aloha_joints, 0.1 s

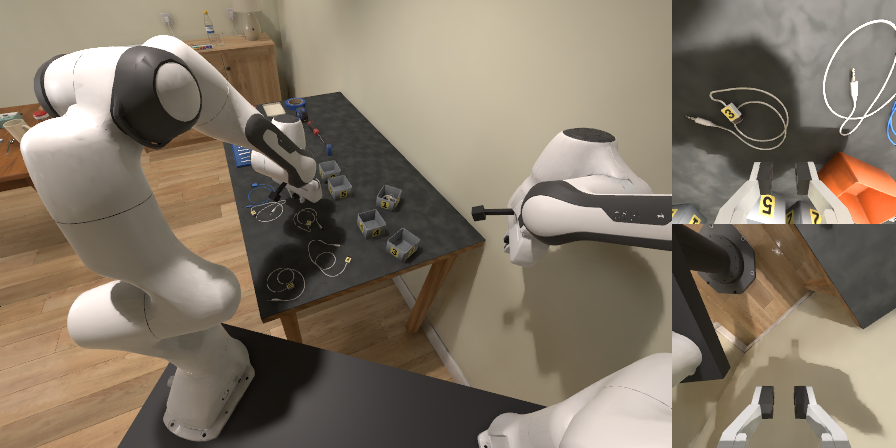R joints 42 -30 -31 156 -19 52 -56, 419 -279 200, 0 0 -100, 99 -12 0, 17. L joints -27 16 31 132 -15 34 -9, 583 320 77, 0 0 -100, 41 91 0, 20. Camera -87 19 714, 66 16 -73, 24 -97 0
[-0.472, 0.285, 0.534, 2.312, -0.255, 0.594, -0.162, 0.25, 0.740, -0.527, -0.536, 2.727, -0.329, 0.902, -0.974, 0.21]

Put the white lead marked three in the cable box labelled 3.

[-0.465, 0.300, 0.524, 2.311, -0.269, 0.582, -0.152, 0.25, 0.742, -0.523, -0.536, 2.723, -0.328, 0.904, -0.974, 0.21]
